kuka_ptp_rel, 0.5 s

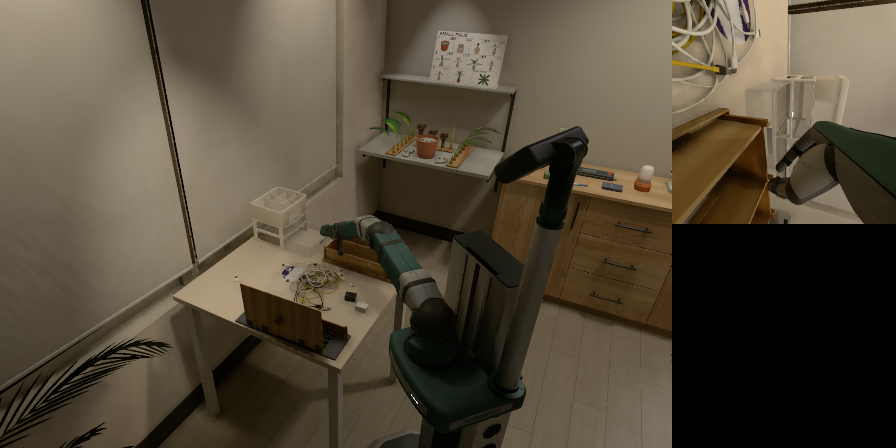R joints 90 73 50 -4 -59, 40 -844 88, -51 -55 -66, 68 -73 7, 3, tips 15 34 124, 16 60 126, 6 43 73. Torso joints 583. Base. Camera 602 769 1151, -29 -81 -51, -94 33 0

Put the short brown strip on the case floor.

PTP_REL {A1 -3.21, A2 -15.91, A3 17.69, A4 -1.57, A5 -0.76}
GRIP(2.7)
SET_middle({middle_x 0.0, middle_y 0.0, middle_z 0.9})
